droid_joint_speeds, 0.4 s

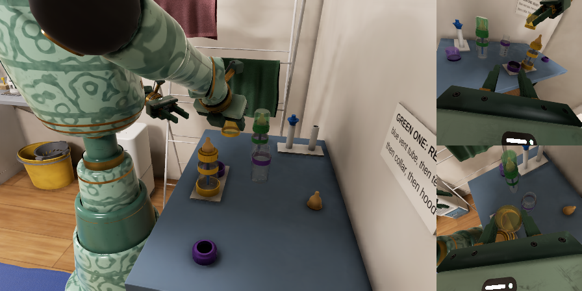R joints 69 79 -104 131 52 -27 -153, 357 -224 208, 43 53 -73, 78 -63 0, 48. L joints -29 20 -22 109 115 -32 79, 260 44 123, 56 -81 -16, -82 -57 0, 40. Torso joints 455. Base. Camera 158 -845 502, 23 85 -48, 97 -25 2

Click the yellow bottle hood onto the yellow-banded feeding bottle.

[-0.05, 0.15, -0.04, 0.15, -0.05, 0.04, -0.11, 0.58, 0.00, 0.00, 0.00, 0.00, 0.00, 0.00, 0.00, 0.64, 0.000, 0.000, 0.000, 0.000]
